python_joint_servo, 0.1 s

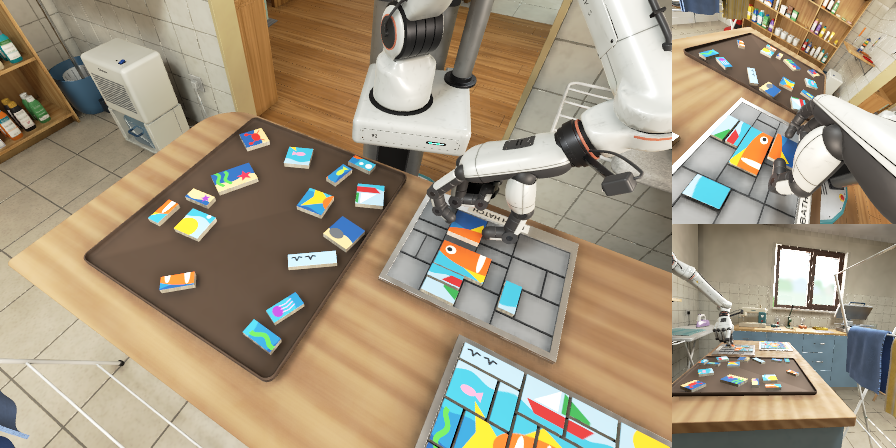R joints -34 23 100 -62 103 124, 532 151 36, 17 -7 -98, -31 -95 2, 28, tips 24 33 156, 23 100 157, 9 64 89, -14 61 79, -31 60 72. Torso joints 414. Base. Camera 951 10 526, -61 -13 -78, -20 98 0
arm.servo_j([-0.592, 0.398, 1.741, -1.079, 1.790, 2.159])
arm.gripper.move(0.028)
arm.move_thumb(0.024, 0.033, 0.156)
arm.move_index(0.023, 0.100, 0.157)
arm.move_middle(0.009, 0.064, 0.089)
arm.move_ring(-0.014, 0.061, 0.079)
arm.move_little(-0.031, 0.060, 0.072)
torso.move(0.414)
base.move(0.000, 0.000, 0.000)

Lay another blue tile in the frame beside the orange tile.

arm.servo_j([-0.586, 0.400, 1.745, -1.057, 1.769, 2.158])
arm.gripper.move(0.012)
arm.move_thumb(0.024, 0.045, 0.152)
arm.move_index(0.025, 0.088, 0.153)
arm.move_middle(0.009, 0.063, 0.090)
arm.move_ring(-0.015, 0.061, 0.079)
arm.move_little(-0.030, 0.059, 0.073)
